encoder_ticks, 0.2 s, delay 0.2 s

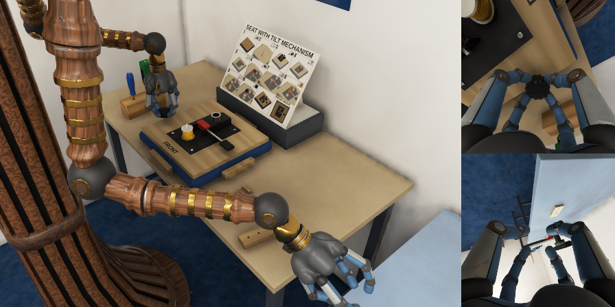R joints 2 -14 48 101 -3 -45 0, 367 -770 942, 35 -65 -67, 58 -41 70, 53, tips 0 -37 179, 36 0 179, 0 36 179, -37 0 179. L joints 82 42 -123 112 34 -86 58, 452 237 909, 0 0 -100, -98 -19 0, 45, tips 0 31 178, 32 0 178, 0 -34 178, -33 0 178. Torso joints 624. Base. Camera -158 -1012 1772, 47 62 -62, 79 -61 -2
2066,1890,2599,3198,2013,1533,2049,53,0,-37,179,36,0,179,0,36,179,-37,0,179,2985,2529,644,3320,2438,1068,2702,45,0,31,178,32,0,178,0,-34,178,-33,0,178,624,0,0,2048

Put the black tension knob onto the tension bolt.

2066,1890,2599,3198,2014,1534,2049,54,0,-36,179,37,0,179,0,36,179,-37,0,179,2958,2375,722,3351,2341,911,2989,30,0,17,171,11,0,168,0,-13,168,-12,0,168,624,0,0,2048
